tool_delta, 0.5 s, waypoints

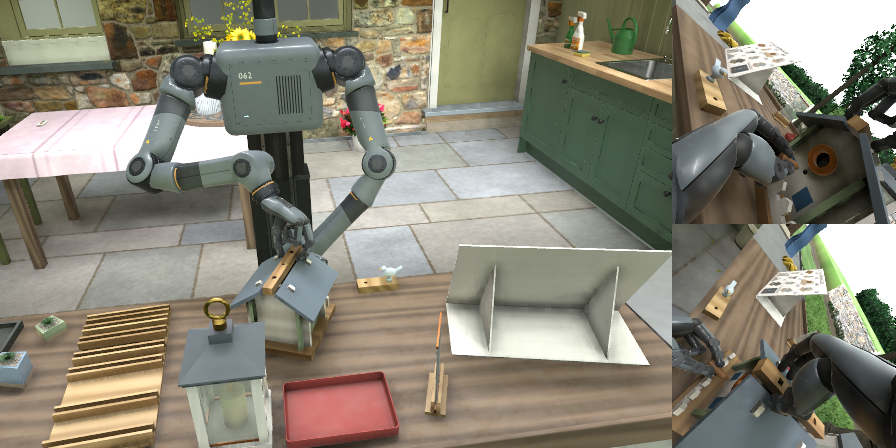R -125 624 1033, -8 94 -32, 96 0 -26, 34, tips 17 23 124, 26 74 124, 6 72 125, -13 40 67. L -102 749 1100, -26 1 -96, -96 1 27, 2, tips 16 -37 123, 24 -56 125, 6 -55 124, -13 -42 57. Base. Camera 1640, -2 47 88, 100 3 0

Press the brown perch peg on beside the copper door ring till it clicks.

R500500500500500500489t500507500i500501500m500490500r500500500 L500500500500500500498t503475490i499515494m500512494r500501500 B500500500
